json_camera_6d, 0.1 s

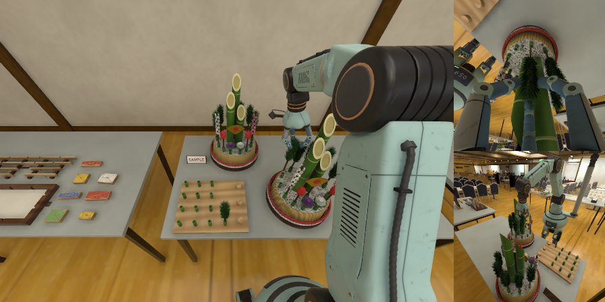R 271 -31 678, 21 77 60, 88 -42 23, 33, tips 0 -25 145, 21 12 146, -22 12 146. Base. Camera 817, 0 -68 -73
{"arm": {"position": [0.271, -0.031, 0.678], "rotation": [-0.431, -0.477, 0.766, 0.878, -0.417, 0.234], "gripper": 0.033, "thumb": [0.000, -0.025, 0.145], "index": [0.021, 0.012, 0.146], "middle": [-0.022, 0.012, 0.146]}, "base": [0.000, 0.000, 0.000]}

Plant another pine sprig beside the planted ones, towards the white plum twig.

{"arm": {"position": [0.276, -0.024, 0.687], "rotation": [-0.434, -0.474, 0.766, 0.875, -0.425, 0.232], "gripper": 0.018, "thumb": [0.000, -0.018, 0.143], "index": [0.012, 0.008, 0.142], "middle": [-0.012, 0.007, 0.142]}, "base": [0.000, 0.000, 0.000]}
